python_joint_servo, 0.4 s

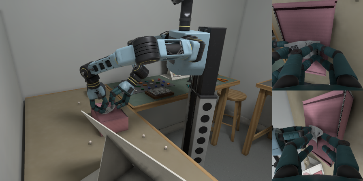R joints 82 -12 -106 86 37 -70 -89, 442 203 111, 63 28 -73, -66 -29 -69, 22, tips 19 -20 131, 19 18 131, -19 20 131, -19 -21 131. L joints 98 39 -120 78 112 -73 -124, 513 233 88, -16 -8 -98, 90 40 -18, 0, tips 19 2 128, 19 -7 131, -19 -8 131, -19 1 129. Torso joints 710. Base. Camera 362 1050 521, -4 -93 -37, -100 3 1
right.servo_j([1.423, -0.210, -1.851, 1.508, 0.646, -1.227, -1.558])
right.gripper.move(0.022)
right.move_thumb(0.019, -0.020, 0.131)
right.move_index(0.019, 0.018, 0.131)
right.move_middle(-0.019, 0.020, 0.131)
right.move_ring(-0.019, -0.021, 0.131)
left.servo_j([1.715, 0.673, -2.095, 1.356, 1.950, -1.269, -2.169])
left.gripper.move(0.000)
left.move_thumb(0.019, 0.002, 0.128)
left.move_index(0.019, -0.007, 0.131)
left.move_middle(-0.019, -0.008, 0.131)
left.move_ring(-0.019, 0.001, 0.129)
torso.move(0.710)
base.move(0.000, 0.000, 0.000)

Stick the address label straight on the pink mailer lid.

right.servo_j([1.426, -0.211, -1.839, 1.506, 0.680, -1.236, -1.579])
right.gripper.move(0.025)
right.move_thumb(0.019, -0.021, 0.131)
right.move_index(0.019, 0.021, 0.130)
left.servo_j([1.699, 0.670, -2.100, 1.343, 1.944, -1.254, -2.179])
left.move_thumb(0.019, -0.020, 0.114)
left.move_index(0.019, 0.032, 0.101)
left.move_middle(-0.019, 0.032, 0.101)
left.move_ring(-0.019, -0.033, 0.102)
